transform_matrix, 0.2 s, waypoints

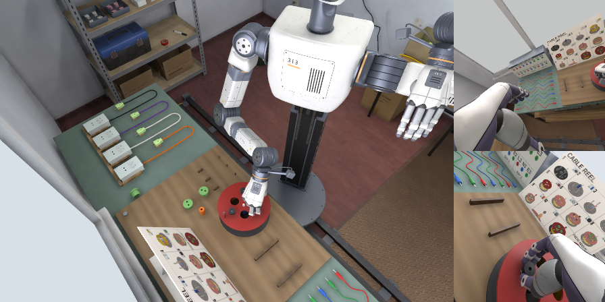R 441 -22 102, 0 1 -100, 100 5 0, 17, tips 15 31 124, 25 61 125, 6 65 125, -10 42 56, -22 42 51. L 250 300 568, 0 0 -100, -100 0 0, 96, tips 15 12 123, 21 -106 124, 4 -106 125, -13 -107 122, -28 -104 102. Base. Camera 908 165 1177, -49 -32 -81, -46 89 -7
right matrix: -0.048 0.999 -0.005 0.441 0.999 0.048 0.009 -0.022 0.009 -0.004 -1.000 0.102; gripper: 0.017; thumb: 0.015 0.031 0.124; index: 0.025 0.061 0.125; middle: 0.006 0.065 0.125; ring: -0.010 0.042 0.056; little: -0.022 0.042 0.051
left matrix: 0.000 -1.000 -0.001 0.250 -1.000 0.000 0.000 0.300 0.000 0.001 -1.000 0.568; gripper: 0.096; thumb: 0.015 0.012 0.123; index: 0.021 -0.106 0.124; middle: 0.004 -0.106 0.125; ring: -0.013 -0.107 0.122; little: -0.028 -0.104 0.102
base: 0.000 0.000 0.000

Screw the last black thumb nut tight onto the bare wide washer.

right matrix: 0.356 0.934 -0.001 0.441 0.934 -0.356 -0.003 -0.022 -0.003 0.000 -1.000 0.102; gripper: 0.018; thumb: 0.016 0.030 0.124; index: 0.025 0.063 0.125; middle: 0.006 0.067 0.125; ring: -0.010 0.041 0.057; little: -0.021 0.041 0.051
left matrix: 0.000 -1.000 0.000 0.250 -1.000 0.000 0.000 0.300 0.000 0.000 -1.000 0.568
base: 0.001 0.000 0.001
